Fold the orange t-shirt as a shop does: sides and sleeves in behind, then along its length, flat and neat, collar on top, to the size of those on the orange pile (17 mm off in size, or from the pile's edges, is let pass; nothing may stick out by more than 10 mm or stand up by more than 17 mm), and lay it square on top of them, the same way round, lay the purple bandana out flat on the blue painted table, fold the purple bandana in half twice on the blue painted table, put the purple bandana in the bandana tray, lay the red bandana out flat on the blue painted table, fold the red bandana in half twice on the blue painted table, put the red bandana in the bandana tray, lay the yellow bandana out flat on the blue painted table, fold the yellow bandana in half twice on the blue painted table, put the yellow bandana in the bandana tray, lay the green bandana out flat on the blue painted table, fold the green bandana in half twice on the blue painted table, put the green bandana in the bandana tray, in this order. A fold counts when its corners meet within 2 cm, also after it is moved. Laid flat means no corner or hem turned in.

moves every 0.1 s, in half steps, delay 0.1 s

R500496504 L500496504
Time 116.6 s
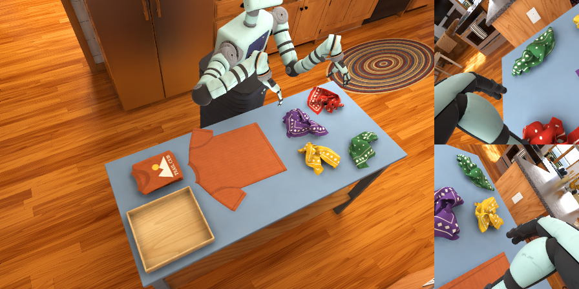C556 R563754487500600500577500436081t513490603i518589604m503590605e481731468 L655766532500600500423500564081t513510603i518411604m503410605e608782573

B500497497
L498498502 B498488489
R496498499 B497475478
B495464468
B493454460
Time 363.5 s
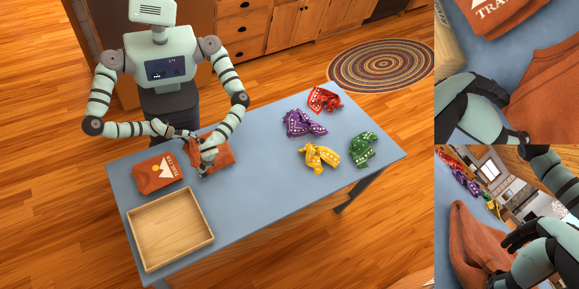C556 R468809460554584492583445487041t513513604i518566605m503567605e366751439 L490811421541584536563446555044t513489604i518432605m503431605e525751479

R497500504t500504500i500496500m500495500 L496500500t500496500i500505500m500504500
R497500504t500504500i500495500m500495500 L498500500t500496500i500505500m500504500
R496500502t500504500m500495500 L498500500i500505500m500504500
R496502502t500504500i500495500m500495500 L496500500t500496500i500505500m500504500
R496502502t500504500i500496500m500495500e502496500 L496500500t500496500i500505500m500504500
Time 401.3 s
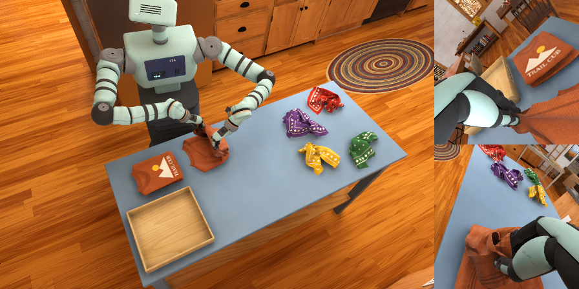C556 R474788469502599513600498495000t514537602i518548605m503547604e385726434 L498776431492600495580509560000t512464605i519458606m504462604e556745508

R493490523476492501500 L499510488
R494492519482492500500 L499506492
R494494513486496502500 L499502494500500498500
hold
R497496504498498500500
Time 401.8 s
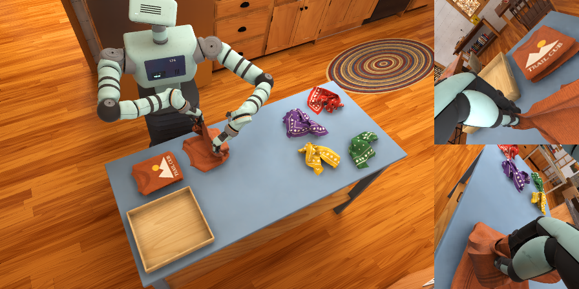C556 R473787474500600492600500502000t514537602i518548605m503547604e392722435 L499779427493600495580508559000t512464605i519458606m504462604e554747506

hold
hold
hold
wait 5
B500503500
B498512501
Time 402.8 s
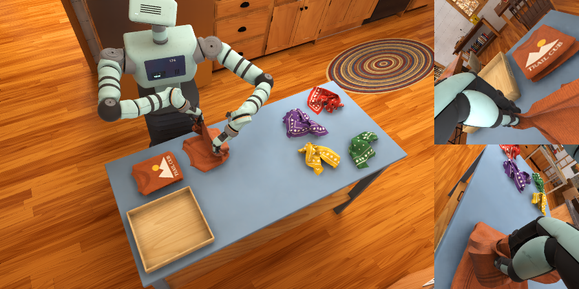C556 R473786474500600491600500503000t514537602i518548605m503547604e392722435 L499779427493600495580508559000t512464605i519458606m504462604e554747506

L500498502 B496524503
B494536504
R513498508498500502500 B493547505
B491555505
B490559506
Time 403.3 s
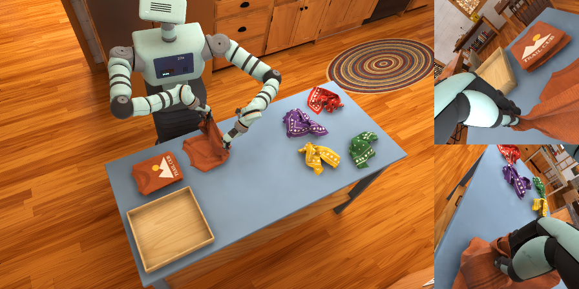C556 R487786481500600491600500504000t514537602i518548605m503547604e408722441 L514779434494600495579508560000t512464605i519458606m504462604e569747514

B490560506
B491559506
B491555506
B492548505
B494539504
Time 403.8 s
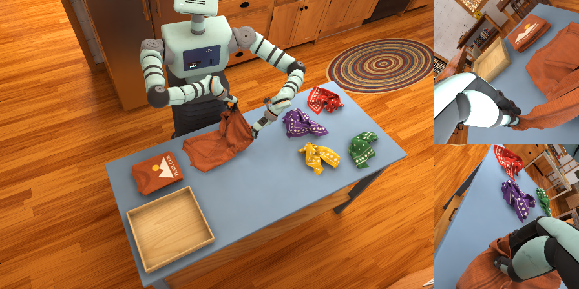C556 R519786497500600491600501506000t514537602i518548605m503547604e439722455 L547779451493600495578508562000t512464605i519458606m504462604e599747531

B496529503
B497516502
hold
hold
hold
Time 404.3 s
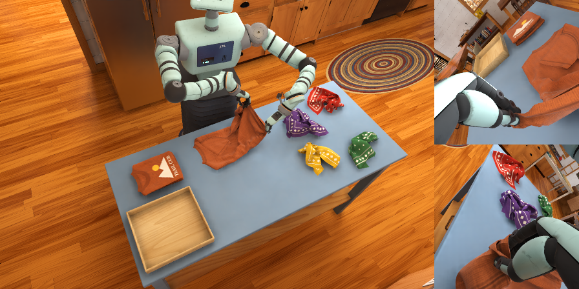C556 R532786503500600491600501507000t514537602i518548605m503547604e451722461 L560779458493600494577509563000t512464605i519458606m504462604e611747538

hold
hold
hold
hold
hold
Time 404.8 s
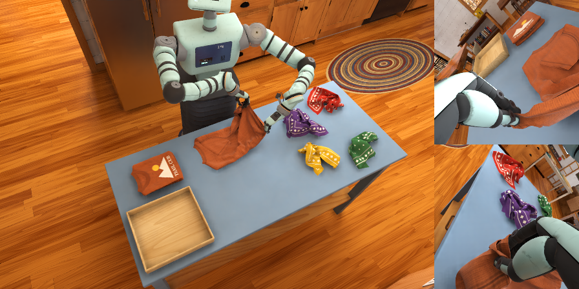C556 R531786503500600491600501507000t514537602i518548605m503547604e452722461 L559779458494600495577508563000t512464605i519458606m504462604e611747538

hold
hold
hold
hold
hold
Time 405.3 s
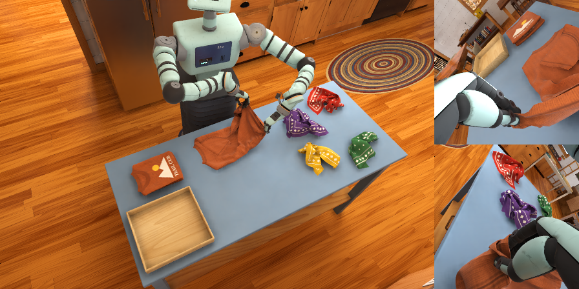C556 R531786503500600491600500507000t514537602i518548605m503547604e452722461 L559779457494600495577508563000t512464605i519458606m504462604e611747538

R502500504500498500500 L502500504
R509502507500496500500 L508504503
R520506512500494502500 L515512504
R528508515500492504500 L523518507
R534510516500490504500 L531522508
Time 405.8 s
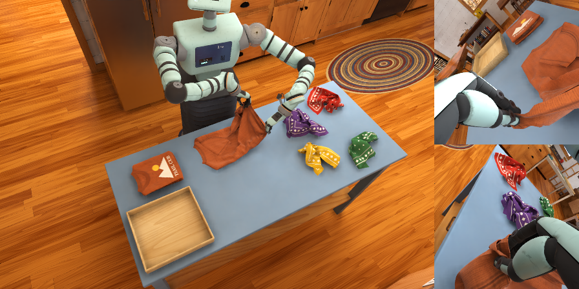C556 R534788504500600491600501510000t514537602i518548605m503547604e455722461 L561781458494600495577508563000t512464605i519457606m504462604e611748540

R539514519500488504500 L533524508
R539516519502488504500 L533528508
R538516517502488504500 L533530508
R534514518500486504500 L531528506
R532514518500486504500 L529528506
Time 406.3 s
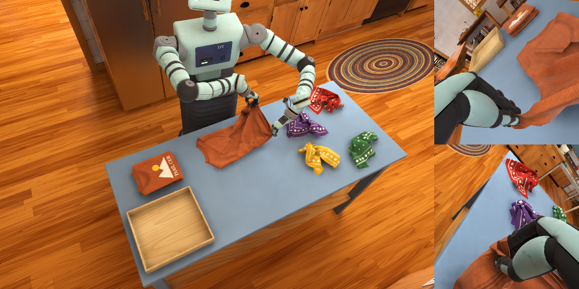C556 R545792509495600492598506520000t514537602i518548605m503547604e467724466 L571789460493600495577508563000t512464605i519458606m504462604e612751545

R526514515499488504500 L525526507498500500500
R520514514497488504500 L521526505498500502500
R518516512494488503500 L519528504497502504500
R518516512494490503500 L521530503493504509500
R516518512494490503500 L521534505489506511500
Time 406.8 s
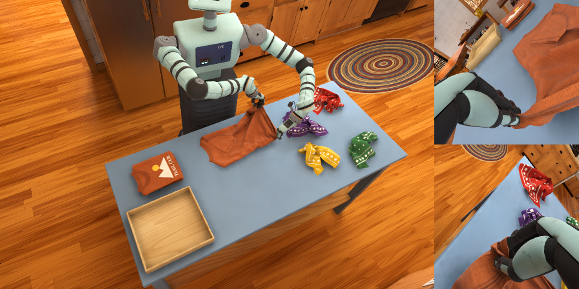C556 R552797512492599489594511532000t514537602i518548605m503547604e476726471 L578797461491599493578511562000t512464605i519458606m504462604e612756548

R516518512492490503500 L521534505488508514500
R516518512492490503500 L519534506488508516500m501505497
R513516510492488503500 L517534506488508516500
R509516511493488505500 L515530504488508516500
R509514509493488505500 L512526502490508515500m499506497
